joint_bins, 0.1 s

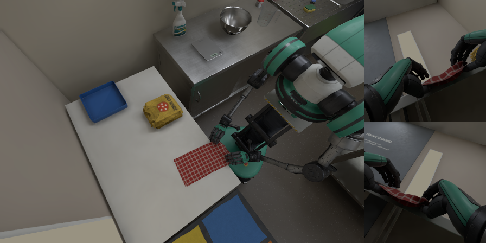R joints -12 12 -19 76 -1 52 12, 420 -90 834, 85 44 -28, 29 7 96, 13, tips 16 33 123, 20 60 125, 4 62 125, -13 58 122, -28 59 109. L joints 34 27 -104 73 -94 -81 149, 420 22 833, 86 -42 -28, -29 5 -96, 19, tips 16 -29 123, 21 -62 125, 4 -63 125, -12 -59 121, -28 -61 109. Torso joints 345. Base. Camera 853 76 1916, -27 -34 -90, -84 54 5

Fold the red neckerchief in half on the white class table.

128 128 128 129 128 127 128 79 128 127 127 128 128 128 128 129 127 128 128 128 128 128 128 128 128 128 128 128 128 128 78 128 128 128 128 128 128 128 128 128 127 126 129 128 127 128 128 128 128 128
